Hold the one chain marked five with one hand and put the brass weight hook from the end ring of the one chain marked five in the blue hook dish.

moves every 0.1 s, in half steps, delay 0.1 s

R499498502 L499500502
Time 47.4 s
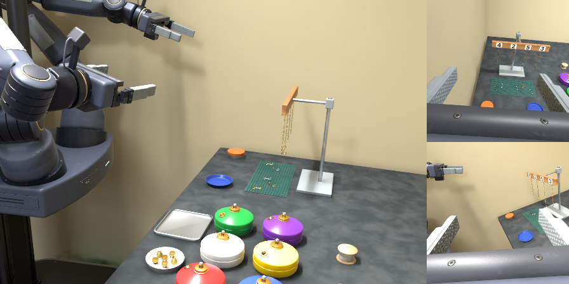C519 R459543467550507586584519450110e381503465 L482534581592529473472501404110e350509603

hold
hold
hold
hold
hold
R500500503
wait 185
L500500503
R499510502e500510500 L500510503e502510501
R499526502e500528500 L500526503e500528500
R500542503e500542500 L499542502e500542503
R500548503e500544497 L499550502e502542507
R499548502e501544496 L500550503e502540507
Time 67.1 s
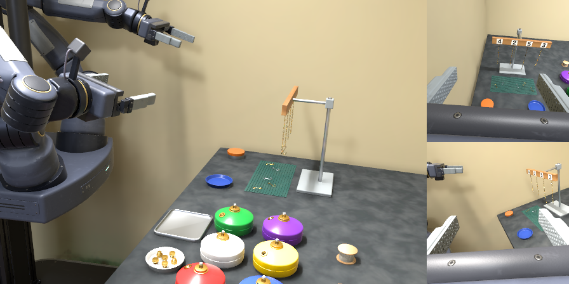C519 R459550467550507586584519450110e381510465 L482540581592529473472501404110e351516604

R499546502e500544497 L500546503e502542504
R499540502e500542500 L499540502e500542500
R499534502e500540503 L499536502e499542494
R500520503e499532507 L499522502e497538488
hold
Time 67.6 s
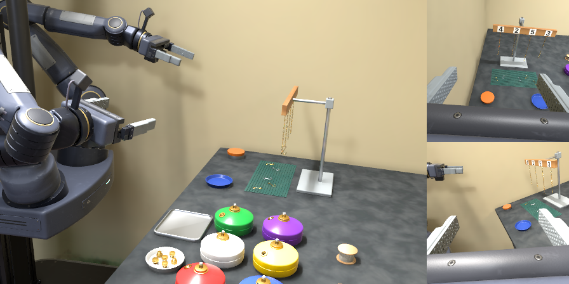C519 R459562467550507586584519450110e381521465 L482552581592529473472501404110e351527604

hold
hold
hold
hold
hold
hold
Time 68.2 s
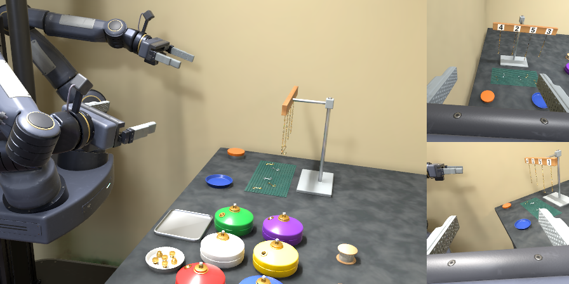C519 R459562467550507586584519450110e381521465 L482552581592529473472501404110e350528603

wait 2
Le502498514
hold
R505500504495500493460 L504504495506498499460
R515502507487500484460 L511512483514492498460
R527506514474498474460 L525528469528494500460
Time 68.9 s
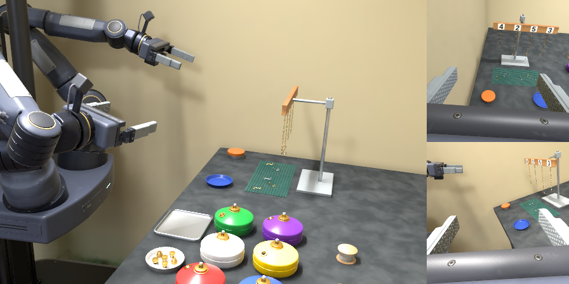C519 R460562468550508586585512449104e381521465 L483554580593530477474506404110e351527600

R539508521462498464460 L539546454546502501500
R548508533452496461460 L549558449555514498460
R551508541445492463460 L553560450559524496460
R551510546441490468460 L551556456558528495460
R554512548439486471462 L551554456559532494468
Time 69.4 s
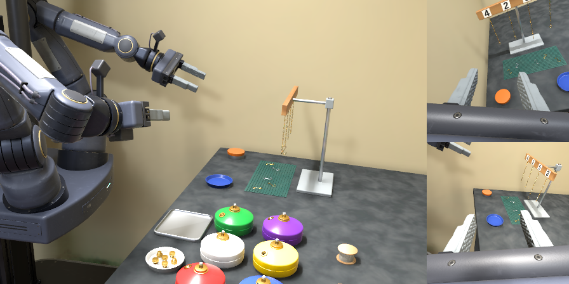C519 R473565476551529581584463461046e382520468 L496568567591537482464552422040e371518591

R554512551440484472500 L548550459557534489500
R557514554442482474500 L547546461556534488500
R560516556442478474500 L544544461557536487500e588490483
R564520554442476474500 L544540461557536484500e580498474
R567522554443472472500 L543538463558534482500e575504468
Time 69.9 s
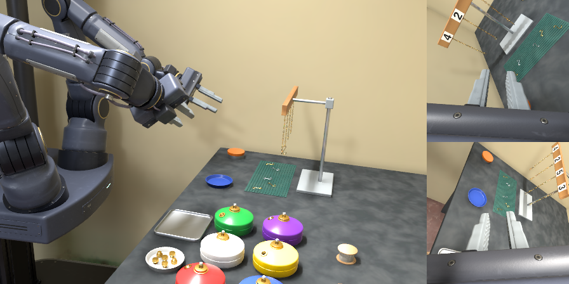C519 R490570490548559566573433507022e386521467 L509581555589538475456586474022e395513587

R567522551447472473500 L540534466555532483500e564508462
R567526551450470470500 L539532464555534480500e556516450
R567528551449468467500 L538532466555534480500
R569528548454466465500 L536528468556532478500
R570526546455464464500 L537526470556530475500
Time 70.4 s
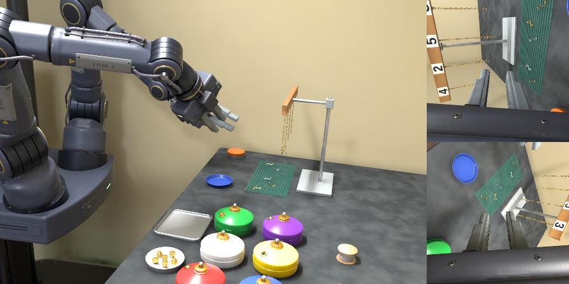C519 R509577504550572549542431558022e403526461 L520591545587537468474591533022e410518573

R566528543456464462500 L535524472554528477500
R565528544459462459500 L535524472556528475500
R563526540461464459500 L534520474554528474500
R561522536465464457500 L534518476555526473500
R556520535466464452500 L535516479557524471500e515562424
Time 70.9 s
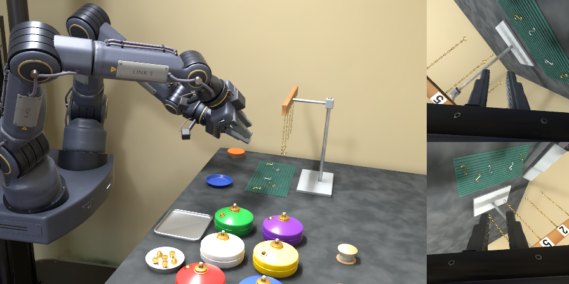C519 R527583515561567542492452588022e419532462 L530597538587534464508563577022e417529556

R553520533469464452500 L532514479554522471500e514562432
R550518530470464451500 L531512481552522470500e516562441
R549516529472466452500 L534512484553522469500e516568441
R543514527475470457500 L530512485550520473500e516562454
R534510522482476465500 L521508486538516479500e516540474
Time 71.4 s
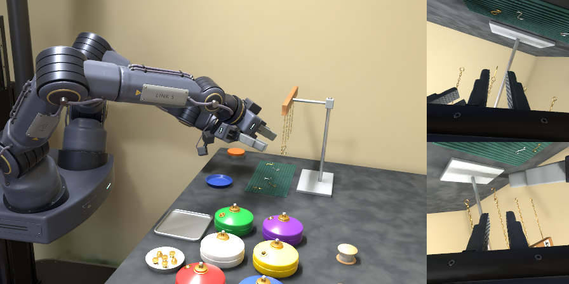C519 R541588523573549548450490586022e431544458 L539601532587529461537513592022e421546540

R520506513488484477500 L513504493524510486500e513520490
R508502506 L506502499511504493500e508508496
R500498503500498497500 L499498502
hold
hold
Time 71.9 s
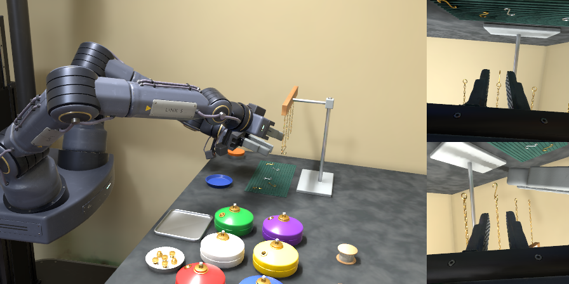C519 R544588525574544551443500582022e434549456 L541602531587528460541500591022e423549538

hold
hold
R496498505 L497496503
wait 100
R507500508500500500497
R516502513
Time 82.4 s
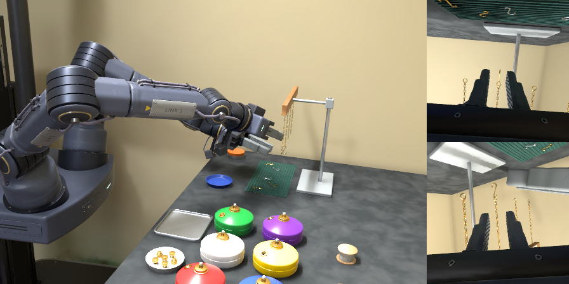C519 R544588525574544551443500582022e434549457 L541602531587528460541500591022e422548539

R523502516
R525500517
R523500516
R516500515
R508498509
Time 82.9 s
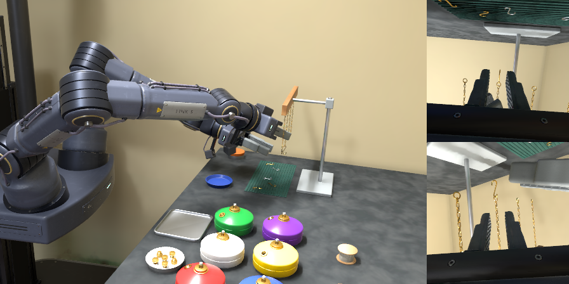C519 R551589529574544551443500582019e440552461 L541602531587528460541500591022e422548539

hold
R499498502500502500497
hold
hold
hold
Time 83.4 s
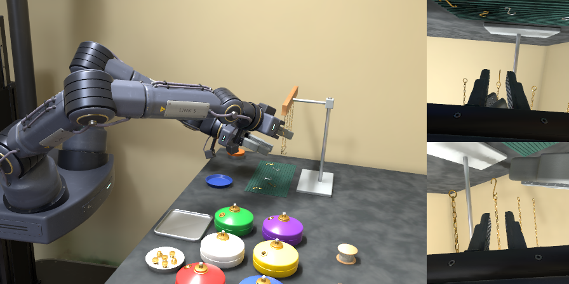C519 R551589530574544551444500583017e440551461 L541602531588528460541500591022e422548539

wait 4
R498498499
hold
R499498502
hold
hold
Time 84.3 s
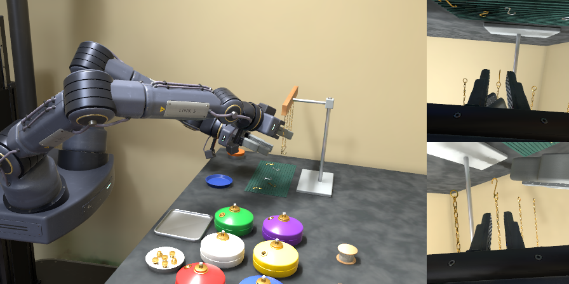C519 R551589529574544551444500583016e440551461 L541602531587528460541500591022e422548539

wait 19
R499498502500500500497 L510502500
L522504498e525502507
L525506497e530498514
L522504498e527498514
R499496502498500499497 L517502495e519502508
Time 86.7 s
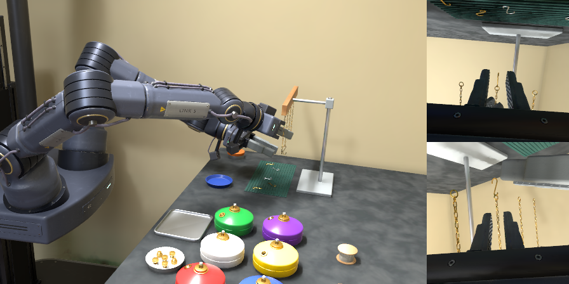C519 R551589529574544551444500583013e440552461 L546603530588528460541500591022e428548541

L514500496501500498500e513502503
R499498502500500500497 L510498498e512504502
L508498499
R496500502500500500497 L507498498
R496498502 L507498498
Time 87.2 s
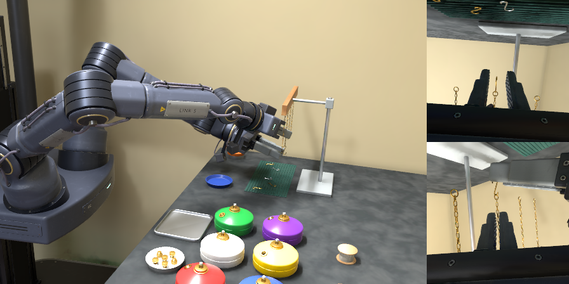C519 R551589529574544551444500583004e440552461 L549603529588527461541500591022e430549541

L504500498
hold
hold
R499498502500500500508
hold
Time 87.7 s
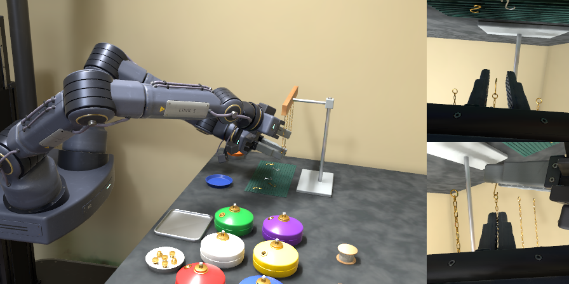C519 R551589529574544551444500583002e440551461 L550603528588527460541500591022e431549541

hold
hold
R499498502500500500508
hold
hold
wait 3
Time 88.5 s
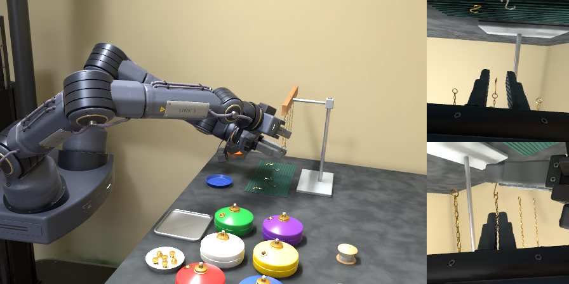C519 R551589529574544551444500583003e440552461 L550603528588527460541500591022e431549541

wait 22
L498496499500500500478
L498494499
L500492500
L500492500
L502494501
L502494501
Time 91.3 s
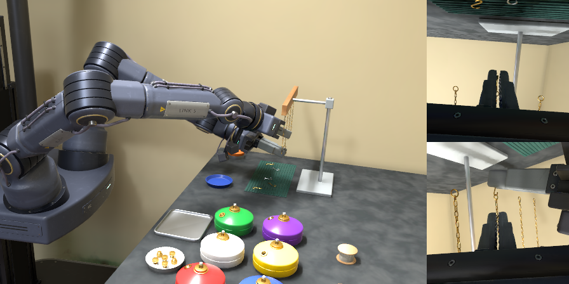C519 R551589529574544551444500583003e440552461 L551602528588527460541499591001e431548542

L502494501
L500494500
L500494500
L502494501
L503494500
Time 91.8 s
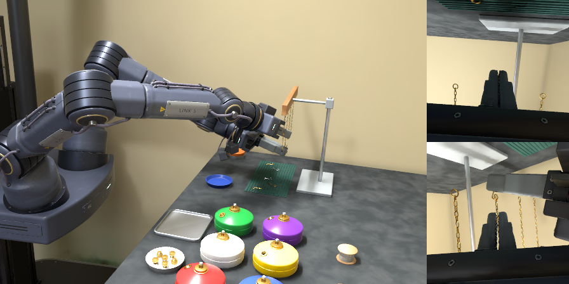C519 R551589529574544551444500583003e440552461 L551601527588527460541500591001e431548542

L506496499
hold
hold
hold
L499510502
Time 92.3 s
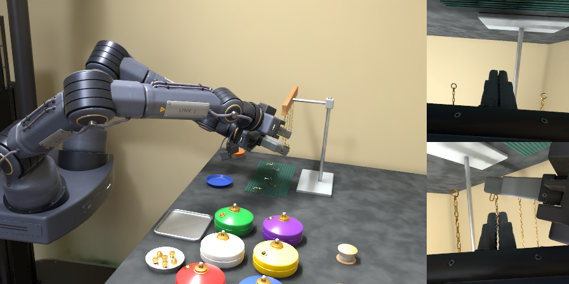C519 R551589529574544551444500583003e440552461 L552601527588527460541500591001e432548543

L495520503
L478520511502506504500
L457512519507512508500
R497498503 L433506529511518512500
L418504532513524516500
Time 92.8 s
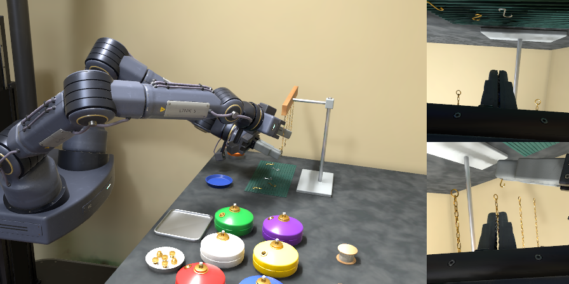C519 R551589529574544551444500583003e440552461 L544605531583534455548498588001e430543546

L420504526516526518500e484434559
L430508513516528518500e490446554
L441512504516528518500e496458550
L448514497518528519500e501468544
L455514492518526519500e502478535
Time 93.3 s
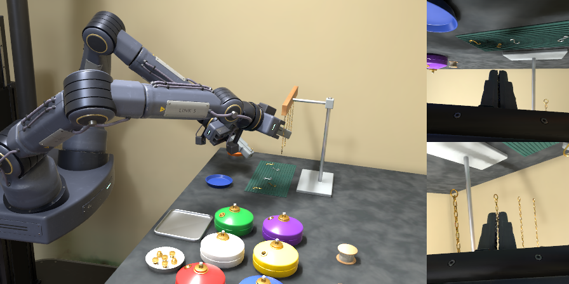C519 R551589529574544551444500583003e440552461 L526608534563553444569495572001e427529559

L458514489516528518500
L459514487516528518500
L456516485516526518500
L451522484515524517500
L448528484513522516500
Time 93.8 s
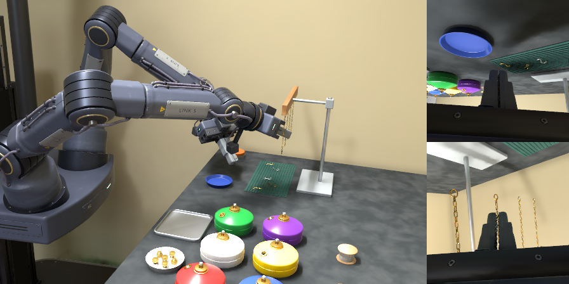C519 R551589529574544551444500583003e440552461 L514613530539571441585498553001e426528562

L456528485508514509500
L466524488
L479514494
L491504498
hold
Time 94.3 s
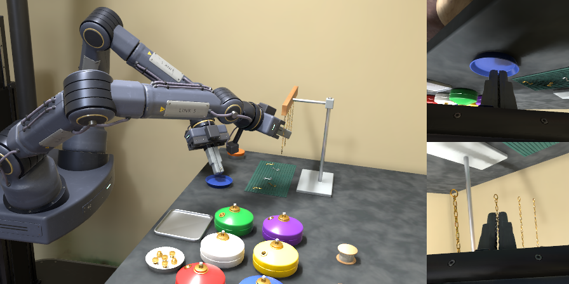C519 R551589529574544551444500583003e440552461 L507618527532574441588500548001e425528560

hold
L497504500
L494512498
L494514498
L494514498
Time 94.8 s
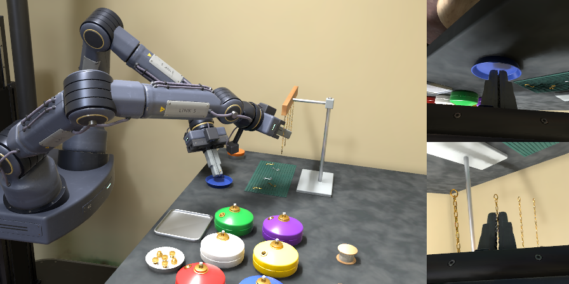C519 R551589529574544551444500583003e440552461 L506620526532574441588500548001e425529559

hold
hold
hold
L499498502500500500513
hold
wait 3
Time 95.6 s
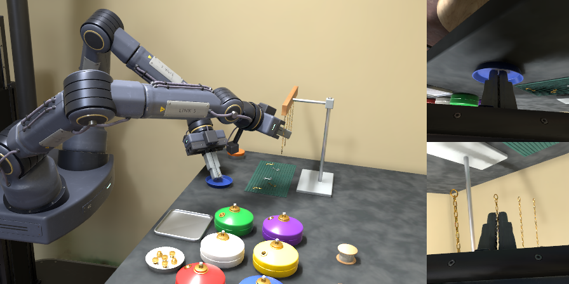C519 R551589529574544551444500583003e440552461 L506621526532574441588500548001e425530559

hold
hold
hold
R499498502498500499523 L497492503
L496484505
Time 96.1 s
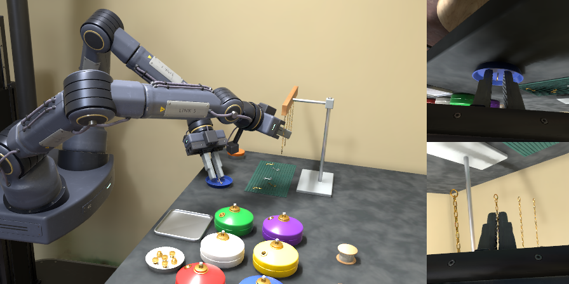C519 R551589529574544551444500583003e440551461 L506621526532574441588500548014e425529559

L495476509
L494468513
L489464520e486478524
R496498499 L486460524
R485498493 L483458530
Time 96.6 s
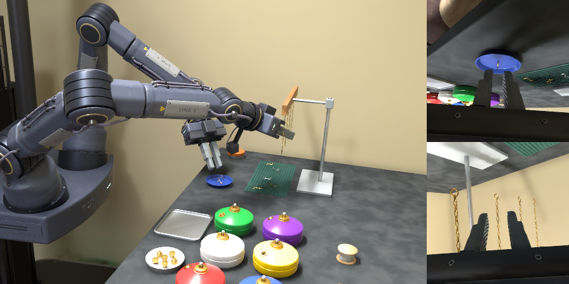C519 R551589529574544551444500583026e440551461 L504612530532574441588500548014e420524564

R470496489 L481460531
R448486497 L482462529
R434478509 L483468527
R439478512 L487476523
R457484512 L493482515
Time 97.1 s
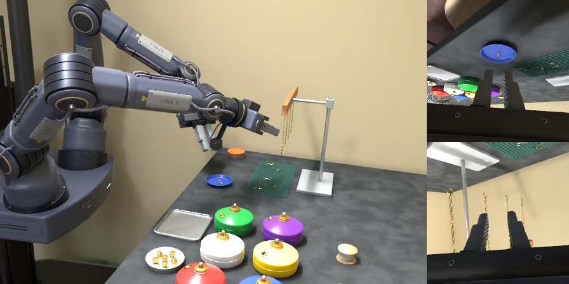C519 R538585529575544550444501583026e430542459 L500604538532574441588500548014e414520570

R478492508 L497492507
hold
hold
hold
L499498502
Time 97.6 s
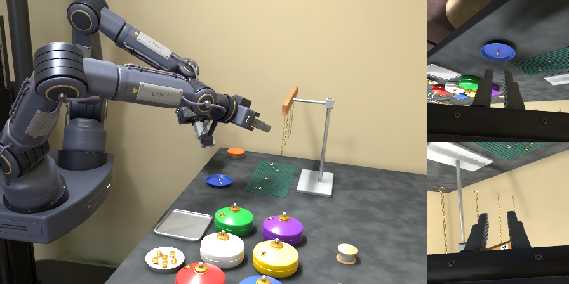C519 R536585530574544551444500583026e428540460 L500603539532574441588500548014e413519571

hold
hold
hold
hold
hold
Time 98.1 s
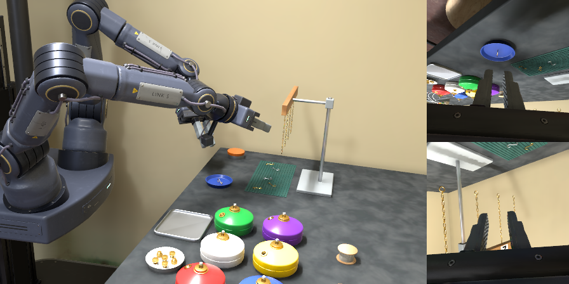C519 R536585530574544551444500583026e428540460 L500603539532574441588500548014e413519571

done
